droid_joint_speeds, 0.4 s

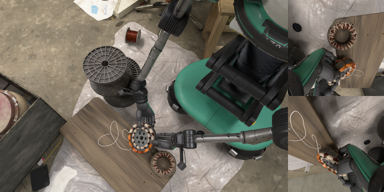R joints 22 21 -18 46 112 -40 83, 440 -215 207, 78 60 -15, -34 21 -92, 12, tips 16 40 121, 20 69 124, 4 65 124, -12 63 122, -27 69 109. L joints 46 -2 -71 41 34 -23 170, 449 -128 215, 46 -79 -41, 30 -29 91, 19, tips 14 -25 124, 20 -66 125, 4 -53 124, -14 -62 120, -27 -56 109. Torso joints 23. Camera 630 -3 1181, -31 -30 -90, -67 74 -2

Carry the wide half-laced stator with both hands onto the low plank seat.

[0.07, -0.15, 0.12, -0.40, 0.10, -0.11, -0.39, 1.00, 0.000, 0.000, 0.000, 0.000, 0.000, 0.000, 0.000, 0.000, 0.000, 0.000, 0.000, 0.000, 0.000, 0.000, 0.000, -0.07, -0.13, -0.04, -0.31, 0.02, 0.23, -0.06, 0.96, 0.000, 0.000, 0.000, 0.000, 0.000, 0.000, 0.000, 0.000, 0.000, 0.000, 0.000, 0.000, 0.000, 0.000, 0.000, 0.000]
